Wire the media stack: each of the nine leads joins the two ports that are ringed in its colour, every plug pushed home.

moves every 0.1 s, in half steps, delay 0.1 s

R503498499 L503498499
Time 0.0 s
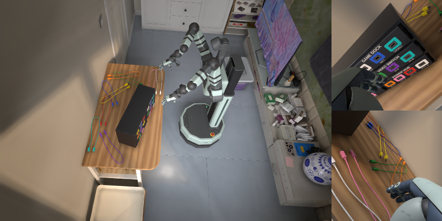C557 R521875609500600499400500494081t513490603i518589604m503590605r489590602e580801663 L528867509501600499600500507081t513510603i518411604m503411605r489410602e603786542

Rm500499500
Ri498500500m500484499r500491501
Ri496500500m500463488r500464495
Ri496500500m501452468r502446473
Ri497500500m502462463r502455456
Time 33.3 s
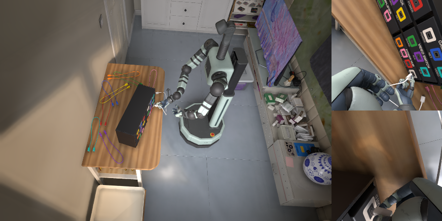C557 R500903529405490470492599492002t511529605i513549606m505538553r492536548e569872609 L539861493467519593541414532024t512479604i518442606m503443605r490442602e597771471

R495494507512500496500t503512496i502487495m500500499r500500499
R495494507514502497500t503513496i502486495
R496496505512502498500t503514495i503484494
R496498505495502502500t503516494i503483493
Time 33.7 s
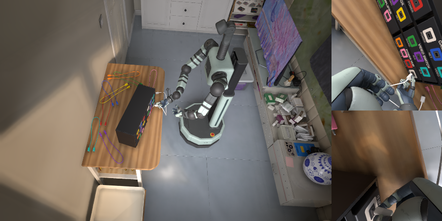C557 R500903529405495469495600500001t511530604i513550606m505538553r492536547e569871608 L539861493467519593541414532024t512479604i518442606m503443605r490442602e597771471

R496498505478500506500
R496498505470500510500
R496500505472500510500
R496498505487502506500
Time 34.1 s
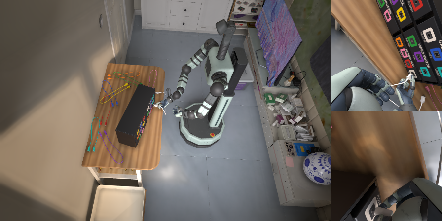C557 R500903529406487470490599486000t510530604i513549606m505537553r492536547e570873610 L539861493468519593541414532024t512479604i518442606m503443605r490442602e597771471

R496496505503502499500
R496494505512500496500
R498494506517500496500
hold
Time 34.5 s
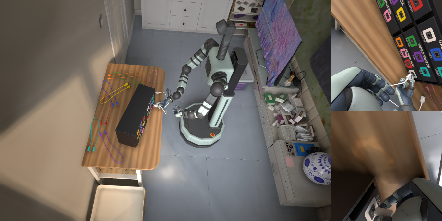C557 R500903529406487470491599487001t510530604i513549605m505537553r492536547e569873610 L539861493467519593541414532024t512479604i518442606m503443605r490442602e597771471

hold
hold
R494494504493502501500
R490494503490502504500
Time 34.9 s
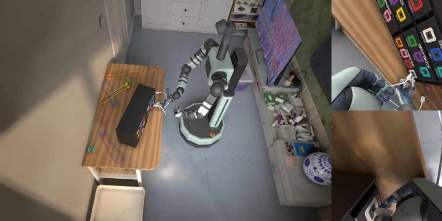C557 R500903529405490469492599492001t510530604i513549606m505537553r492536547e569872609 L539861493467519593541414532024t512479604i518442606m503443605r490442602e597771471

R490494504497502503500
R491494505506500500500
R491494505495500502500
R491496505478502506500
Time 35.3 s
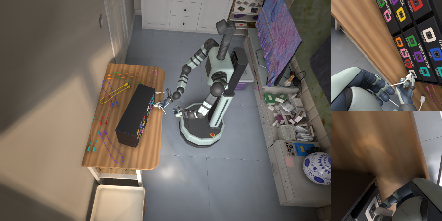C557 R499903529406489469491599490000t510531604i513550606m505537553r492536547e569873610 L539861493467519593541414532024t512479604i518442606m503443605r490442602e597771471

R491496505487502506500
R493494506504502500500
R493492506507500499500
hold
